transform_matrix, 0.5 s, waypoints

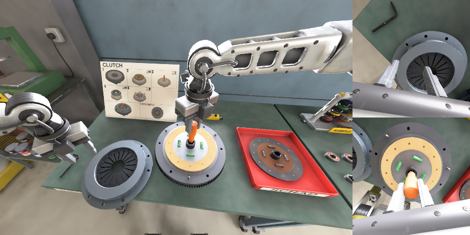R 372 -54 198, 0 0 -100, 55 -83 0, 27. L 317 325 113, -1 0 -100, 54 -84 0, 54. Base. Head 0 45. Camera 121 0 494, 71 0 -71, 0 -100 0
right matrix: 0.834 0.552 -0.004 0.372 0.552 -0.834 0.002 -0.054 -0.002 -0.004 -1.000 0.198; gripper: 0.027
left matrix: 0.840 0.543 -0.011 0.317 0.543 -0.840 -0.002 0.325 -0.010 -0.004 -1.000 0.113; gripper: 0.054
base: 0.000 0.000 0.000
head: 0.001 0.786

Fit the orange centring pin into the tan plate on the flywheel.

right matrix: 0.830 0.558 -0.002 0.372 0.558 -0.830 0.000 -0.054 -0.002 -0.001 -1.000 0.185; gripper: 0.000
left matrix: 0.840 0.543 -0.011 0.318 0.543 -0.840 -0.002 0.324 -0.010 -0.004 -1.000 0.113
